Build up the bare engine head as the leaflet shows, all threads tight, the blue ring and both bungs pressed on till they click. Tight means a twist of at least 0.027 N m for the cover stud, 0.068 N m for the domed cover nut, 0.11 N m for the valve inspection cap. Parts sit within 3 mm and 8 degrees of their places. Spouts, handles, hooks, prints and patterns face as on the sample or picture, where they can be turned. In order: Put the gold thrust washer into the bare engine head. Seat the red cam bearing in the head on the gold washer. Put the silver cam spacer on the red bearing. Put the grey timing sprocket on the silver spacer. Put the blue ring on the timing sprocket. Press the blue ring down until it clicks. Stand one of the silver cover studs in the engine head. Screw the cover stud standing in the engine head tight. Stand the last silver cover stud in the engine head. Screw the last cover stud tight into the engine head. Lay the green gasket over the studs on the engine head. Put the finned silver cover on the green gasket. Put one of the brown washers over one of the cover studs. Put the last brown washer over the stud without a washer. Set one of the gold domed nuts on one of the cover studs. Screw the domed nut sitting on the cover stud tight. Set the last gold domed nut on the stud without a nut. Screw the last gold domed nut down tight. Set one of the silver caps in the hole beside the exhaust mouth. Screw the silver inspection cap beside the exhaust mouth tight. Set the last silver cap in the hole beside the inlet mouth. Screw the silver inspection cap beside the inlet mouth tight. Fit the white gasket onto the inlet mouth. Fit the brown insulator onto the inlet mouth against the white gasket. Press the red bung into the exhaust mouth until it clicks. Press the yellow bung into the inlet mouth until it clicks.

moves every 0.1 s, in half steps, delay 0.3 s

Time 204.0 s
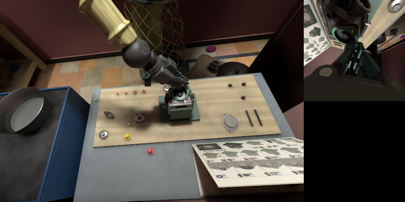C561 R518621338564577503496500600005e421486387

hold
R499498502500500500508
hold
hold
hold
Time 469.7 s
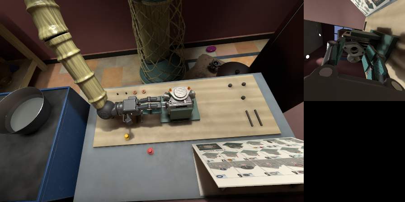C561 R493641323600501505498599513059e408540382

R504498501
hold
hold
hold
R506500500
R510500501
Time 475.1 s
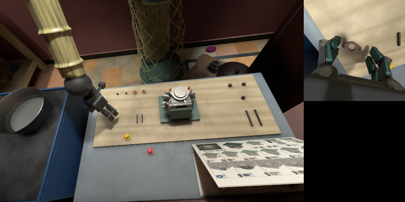C561 R430652324503600500583498444079e428493389

hold
R500504500
R500510500
R500520500
R502526501500502500500
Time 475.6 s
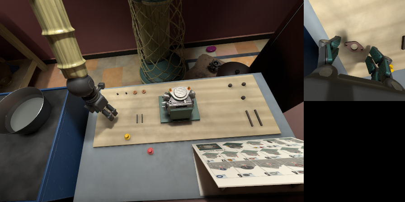C561 R429653324500600500586500448079e431493389

R502522501
R500514500500502500500
hold
hold
hold
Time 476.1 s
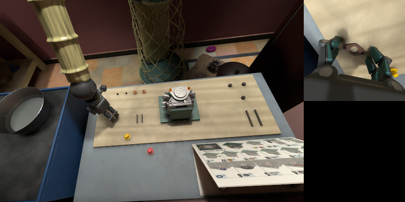C561 R429659324500600500585500447079e431497387

R502500501
R502500501500500500472
hold
hold
hold
hold
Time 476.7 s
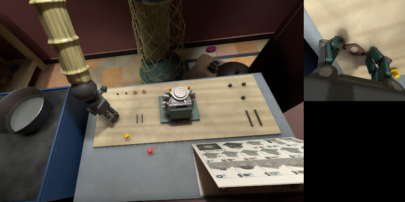C561 R429660324500600500585500447076e431498386

R502494501
R506486502501500496490
R520476502501496484500
R535466500500490471500
R552460499499486456500e373508533
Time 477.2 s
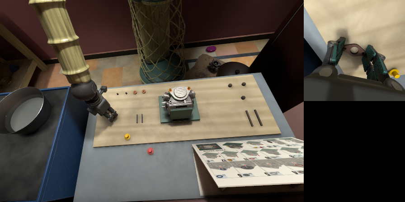C561 R429659324500600500585500447058e431498386

R568458497498484443500e366526535
R576458498498482437500e371546533
R578460498494482436500e371568533
R580462499492484435500
R578464498490486435500
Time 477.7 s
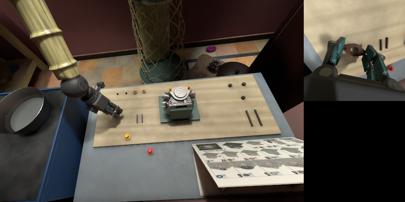C561 R440651324530595501585474455057e407499393

R576466498488486436500
R576472498488488436500e452604507
R578480498486492435500e494588486
R582492499486494435500e526582468
R581502501485496437500e545580461
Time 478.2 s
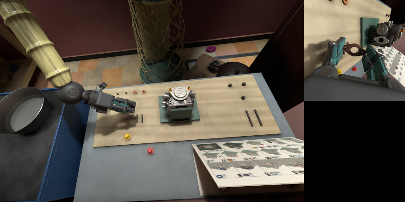C561 R461642324577564504562427471057e379522400

R577508500486498444500e562580454
R557508498488500457500e550566467
R535504500492500471500e529550481
R516502503496500484500
hold
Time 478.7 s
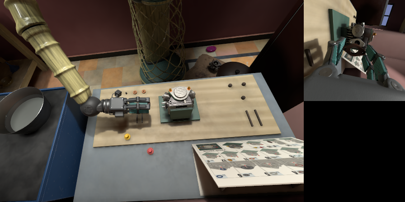C561 R482640323599514505515402484057e386543392

R503500503
hold
hold
hold
R512498502
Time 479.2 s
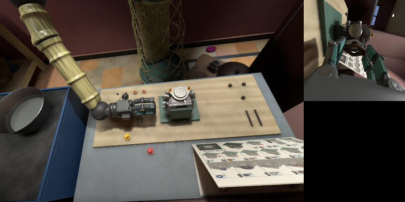C561 R486641323600500505501401488057e390550390

R522498502
R527498502
R524498503
R518500503
R512500502
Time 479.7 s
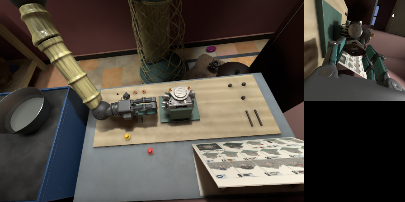C561 R488641323600501505501401488057e391550389

R512500502
R514498502
R516498503
R518498501
R515500500
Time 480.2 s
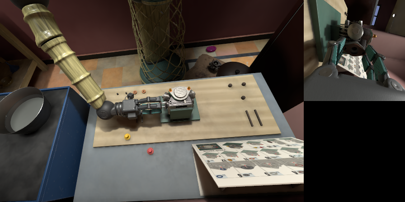C561 R493641323600501505501401488057e393550388

R510500501
hold
hold
R506498502500500500513
hold
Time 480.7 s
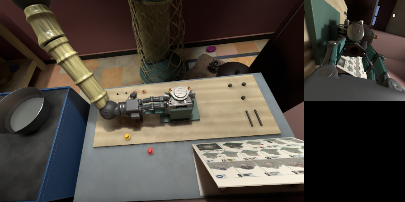C561 R496641323600500505501401488057e395550387

hold
hold
R494500500
R482500499
R481498501
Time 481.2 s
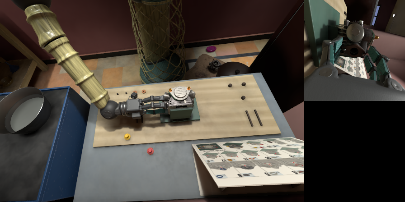C561 R497641324600500505501401488070e395550387

R491498502
hold
hold
R494498498507502504466
R485496494516504509500
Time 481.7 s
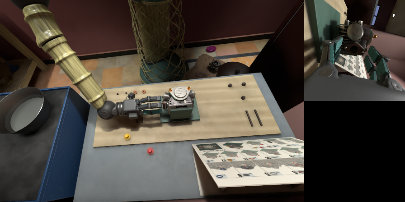C561 R494641323600500505501401488070e393550388

R478490483527510514500
R479484473540514520500
R486478462547516524500
R497476455549520525500
R503482449549524523500
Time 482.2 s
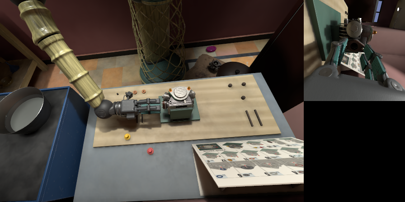C561 R491640321600506501506403476037e392546389

R506490445549526523500e548440485
R502498444548528521500e558448482
R498504443546530520500
R493514446547534518500
R490518449545536518500
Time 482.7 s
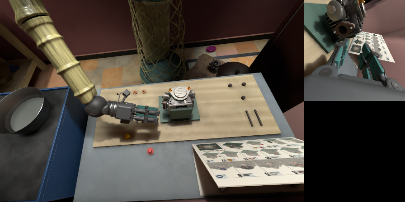C561 R489636309595529490515427433036e398530387

R486526450543538517500
R488528450542540514500
R487530452540542514500
R486532456538544513500
R490532457536544513500
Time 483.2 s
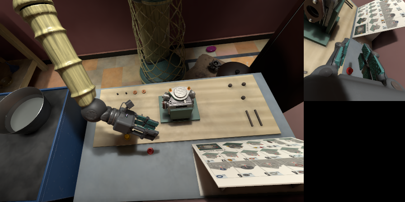C561 R486639294584551479498464407036e414520383

R494532463531542509500
R500526473523532507500
R501520484513520506500
R502510492505510504500
hold
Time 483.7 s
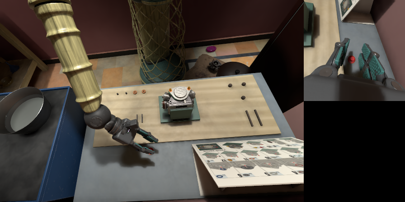C561 R483647281567568469463495407036e432519379

hold
hold
hold
R502506501500500500486
R502514501
R502526501
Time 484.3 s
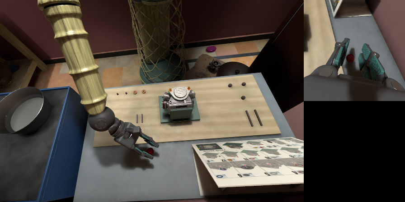C561 R483650279562571467454500411036e438520378

R502532501
R501530502e508524494
R502518501e507516496
R501508502
hold
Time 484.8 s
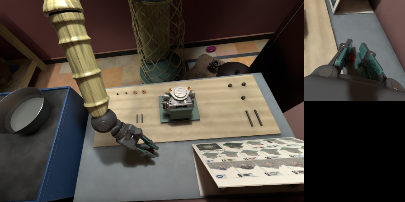C561 R483656279562571468454500411022e438524377

hold
hold
R502500501500500500490
R502500501500500500490
R502502501500500500490
